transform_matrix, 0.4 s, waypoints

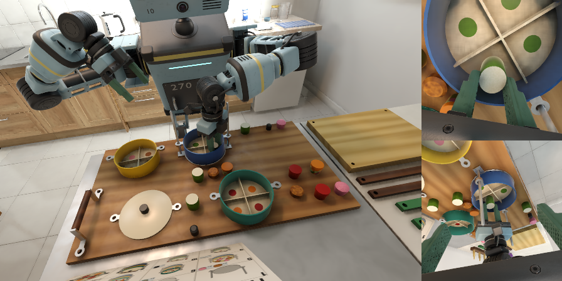R 354 -184 1137, 16 49 -86, -95 31 0, 110. L 455 35 933, 0 0 -100, -71 70 0, 31. Base. Camera 973 -30 1410, -75 8 -66, 16 98 -7
right matrix: -0.261 -0.952 0.160 0.354 -0.814 0.306 0.493 -0.184 -0.519 -0.002 -0.855 1.137; gripper: 0.110
left matrix: -0.705 -0.710 0.002 0.455 -0.710 0.705 -0.002 0.035 0.000 -0.003 -1.000 0.933; gripper: 0.031
base: 0.000 0.000 0.000

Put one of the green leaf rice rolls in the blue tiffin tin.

right matrix: -0.261 -0.952 0.160 0.353 -0.814 0.306 0.493 -0.184 -0.519 -0.002 -0.855 1.137
left matrix: -0.705 -0.710 0.003 0.455 -0.710 0.705 -0.003 0.035 0.000 -0.004 -1.000 0.926; gripper: 0.043
